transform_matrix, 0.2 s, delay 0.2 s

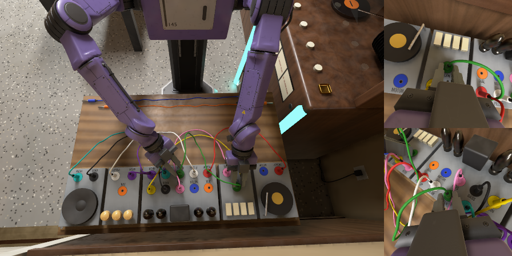R 668 -52 80, 50 50 -71, 71 -70 0, 22. L 718 166 78, 64 1 -76, 2 -100 0, 22. Base. Camera 798 -11 802, -37 2 -93, 3 100 2
right matrix: 0.496 0.711 0.498 0.668 0.505 -0.703 0.501 -0.052 0.706 0.003 -0.708 0.080; gripper: 0.022
left matrix: 0.764 0.018 0.644 0.718 0.015 -1.000 0.011 0.166 0.644 0.001 -0.765 0.078; gripper: 0.022
base: 0.000 0.000 0.000

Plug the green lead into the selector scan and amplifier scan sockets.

right matrix: 0.500 0.746 0.439 0.626 0.613 -0.663 0.429 -0.096 0.611 0.054 -0.790 0.154
left matrix: 0.807 -0.082 0.584 0.666 -0.146 -0.987 0.062 0.180 0.572 -0.135 -0.809 0.153
